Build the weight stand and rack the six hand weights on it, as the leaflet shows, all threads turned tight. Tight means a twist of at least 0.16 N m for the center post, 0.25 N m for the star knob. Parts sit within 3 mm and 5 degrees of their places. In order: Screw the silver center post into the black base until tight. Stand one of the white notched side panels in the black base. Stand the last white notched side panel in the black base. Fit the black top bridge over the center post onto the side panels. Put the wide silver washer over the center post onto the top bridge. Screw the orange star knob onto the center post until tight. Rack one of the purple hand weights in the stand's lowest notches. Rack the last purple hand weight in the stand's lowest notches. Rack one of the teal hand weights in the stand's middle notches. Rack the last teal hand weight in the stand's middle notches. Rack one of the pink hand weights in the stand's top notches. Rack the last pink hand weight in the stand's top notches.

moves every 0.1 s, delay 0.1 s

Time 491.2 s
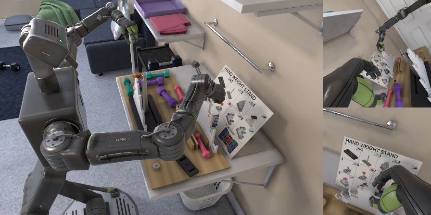C541 R550671464487590541595500530022t515528624i524565626m506565626r490541566l479539560e501633365 L454649564532588466439547564042t515482624i524425625m506425625r490460566l479461560e377637546

R498503501t500503499i500498499m500498499
Rt500508498i499496499m500496498r500500498l500500498
Rt500501500i500498500m500498500r499500500l500500499
Rt500504499i500497499m500497499r500500499l500500498
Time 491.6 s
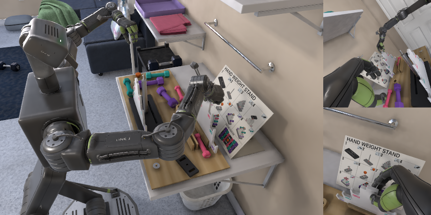C541 R549673465487590541595500530011t515534623i523560625m506561624r490540565l479539559e501634366 L454649564532588466439547564042t515482624i524425625m506425625r490460566l479461560e377637546

Rt500500501i501497500m500497501r500500502l500500501
Rt500501501i500497501m500496501r500500501
Rt500496501i500498501
Ri500495500m501500500
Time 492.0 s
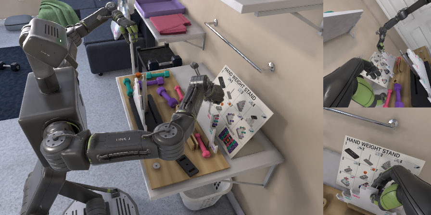C541 R549673465487590541595500530009t515534624i524558626m506558626r490540566l479539559e501634366 L454649564532588466439547564042t515482624i524425625m506425625r490460566l479461560e377637546

Ri500494500
Ri500494500m500501500
Rt500505499i499499499m499497499
Rt501512497i499498498m499494498r500500498l500501498
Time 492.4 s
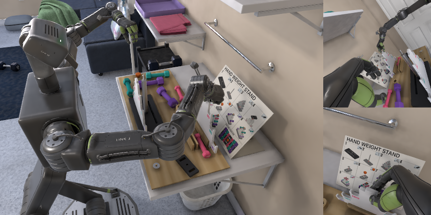C541 R549673465487590541596500530010t515530624i524553626m507558626r490540566l479539560e501634366 L454649564532588466439547564042t515482624i524425625m506425625r490460566l479461560e377637546

Rt501518495i498495497m499492497r500500497l501500497
Ri498492496m500494497l501500497
Rm500493497r500500497l501501497
R499499498i498491497r500500497l501500498
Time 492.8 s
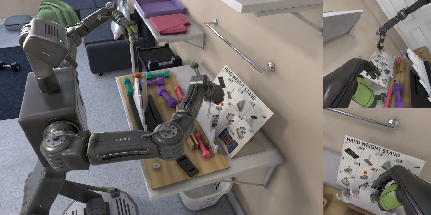C541 R549673465487590541595500530005t515534624i524554625m506555625r490540563l479539557e501634366 L454649564532588466439547564042t515482624i524425625m506425625r490460566l479461560e377637546

Rl500500498
Rr500500497l500500498
hold
Rr500501497l500501498
hold
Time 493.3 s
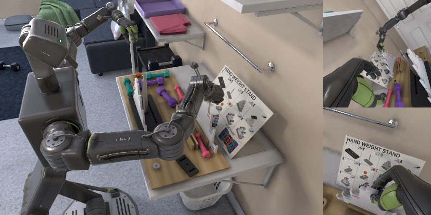C541 R549673465487590541595500530005t515534624i523554626m506554625r490540559l479540553e501634366 L454649564532588466439547564042t515482624i524425625m506425625r490460566l479461560e377637546

R500499497
Rr500501498l500501499
hold
hold
R499485499r499502499l500501499
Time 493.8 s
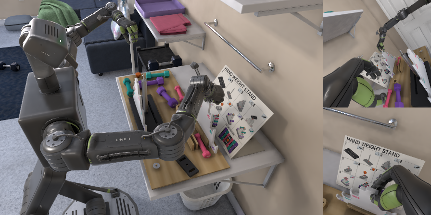C541 R549673465487590541596500530005t515534624i523554626m506554625r490542556l478541552e501635366 L454649564532588466439547564042t515482624i524425625m506425625r490460566l479461560e377637546

R499471499
R498461499
R497462498
R496474499
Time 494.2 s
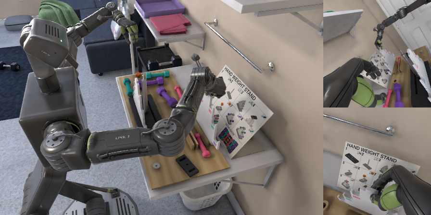C541 R550664465487590541596500530005t515534624i523554626m506554625r490543556l478542551e501630366 L455649564532588466439547564042t515482624i524425625m506425625r490460566l479461560e377637546

R495488500e498493502
R491497501e499495501
R487497501
R481497502
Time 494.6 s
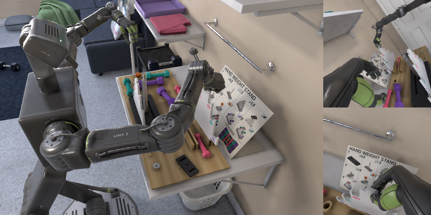C541 R547658466487590541595500530005t515534624i523554626m506554625r489543556l478542551e500627367 L455649564532588466439547564042t515482624i524425625m506425625r490460566l479461560e377637546

R474498504
R468498506
R463497508
R458497511e498492506
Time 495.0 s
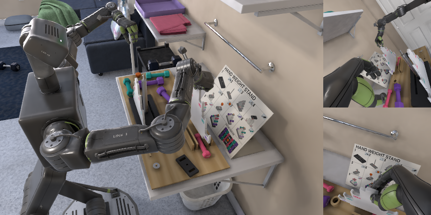C541 R535658468488590541596500530005t515534624i523554626m506554625r489543556l478542551e500625365 L454649564532588466439547564042t515482624i524425625m506425625r490460566l479461560e377637546

R455498514e497490511
R453498517500500501500e497491516
R452498519e496491522
R453498522e495492526
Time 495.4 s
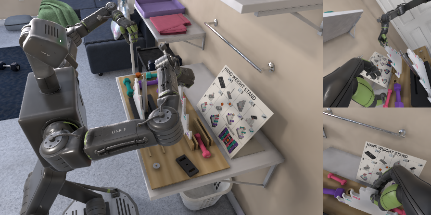C541 R515658476487590541596500529005t515534624i523554626m506554625r489543556l478542551e499622369 L454649564532588466439547564042t515482624i524425625m506425625r490460566l479461560e377637546

R456500525e493494532
R460499527e491494535
R464500527e490496534
R470500525e489497533
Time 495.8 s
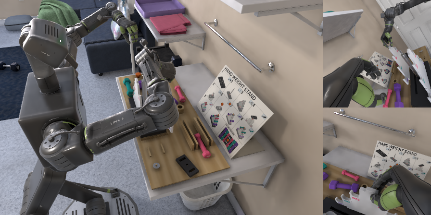C541 R496659487487591540596500530005t515534624i523554626m506555625r489543556l478542551e496618382 L454649564532588466439547564042t515482624i524425625m506425625r490460566l479461560e377637546

R475500523e488498531
R481501520e489500527
R485501517501500500500e491503522
R490501512t503514495i499493497m499492496e492502518
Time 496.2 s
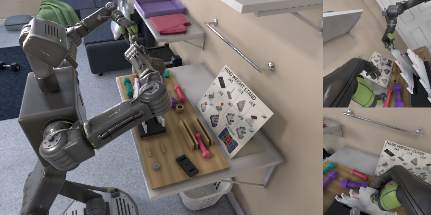C541 R486660498487591540596501529005t515534624i523554626m506555625r489543556l478542551e491617395 L454649564532588466439547564042t515482624i524425625m506425625r490460566l479461560e377637546

R493501508
R496500504
R498500502
hold
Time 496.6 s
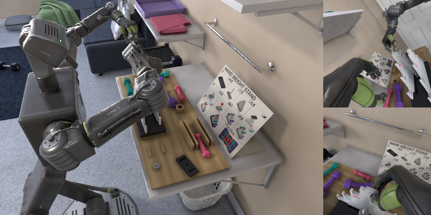C541 R483661502487590541596501529005t515534624i524554625m506554625r489543556l478542551e489618399 L454649564532588466439547564042t515482624i524425625m506425625r490460566l479461560e377637546

hold
R499498498
hold
hold
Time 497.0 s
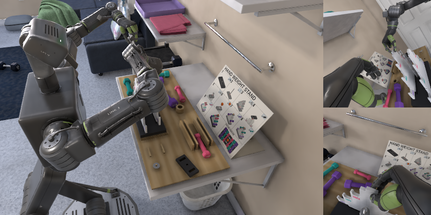C541 R483662502487590541596501529005t516534624i524554626m506554625r489543556l478542551e489619400 L455649564532588466439547564042t515482624i524425625m506425625r490460566l479461560e377637546

hold
hold
R498497498
hold
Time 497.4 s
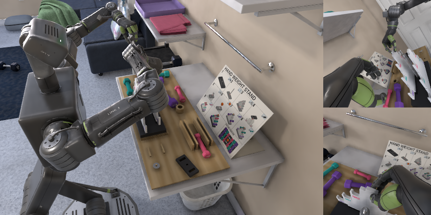C541 R483662502487590541596501529005t516534624i524554625m506554625r489543556l478542551e489619400 L455649564532588466439547564042t515482624i524425625m506425625r490460566l479461560e377637546

hold
hold
R500498498
R500500498
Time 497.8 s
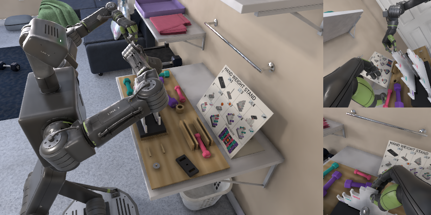C541 R483661502487590541596501529005t516534624i524554625m506554625r489543556l478542551e489618400 L454649564532588466439547564042t515482624i524425625m506425625r490460566l479461560e377637546

hold
R499500498499500500500
R499500498
R499501499
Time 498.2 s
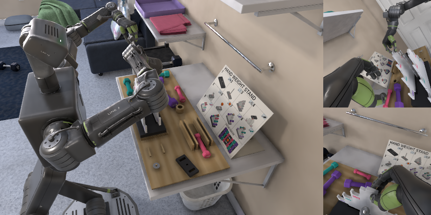C541 R483663502487591540596501529005t516534624i524554625m506554625r489543556l478542551e489619400 L455649564532588466439547564042t515482624i524425625m506425625r490460566l479461560e377637546

R500501498
R500500498
R499500498500500500500
R499501499
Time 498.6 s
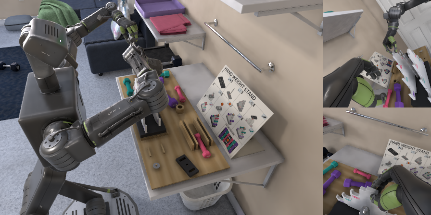C541 R483664502487591540596501529005t516534624i524554625m506554625r489543556l478542551e489620400 L455649564532588466439547564042t515482624i524425625m506425625r490460566l479461560e377637546

R499502500
R498503500
R498502501
R498500502
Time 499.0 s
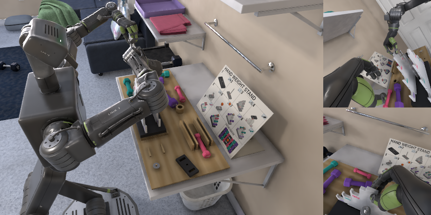C541 R483666503487591540596501529005t516534624i524554625m506554625r489543556l478542551e489621401 L454649564532588466439547564042t515482624i524425625m506425625r490460566l479461560e377637546

R499500503t501514496m500493496
R499500504
R498501503
R498503500
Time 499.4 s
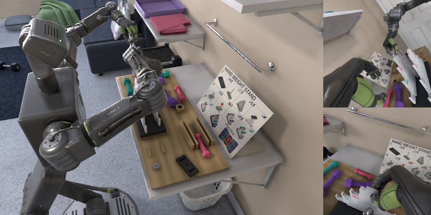C541 R483666505487591540596501529005t515534624i524554625m506554624r489543556l478542551e488621403 L454649564532588466439547564042t515482624i524425625m506425625r490460566l479461560e377637546

R499505498
R500498498
R500497499
R500498499
